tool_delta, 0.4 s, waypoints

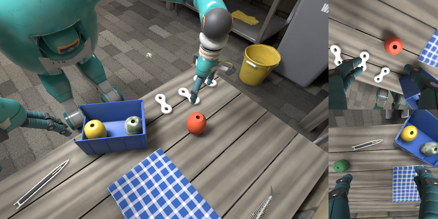R -293 381 174, 0 100 0, 77 0 63, 126, tips 0 -75 146, 12 74 147, -12 74 147. L 126 474 431, -1 100 0, -52 0 -86, 89, tips 0 54 147, 12 -52 147, -12 -52 147. Camera 666, 0 81 59, 100 0 0

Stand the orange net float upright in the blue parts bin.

R500475499500500500500 L528535550499501484505t500502498i500498499m500498499
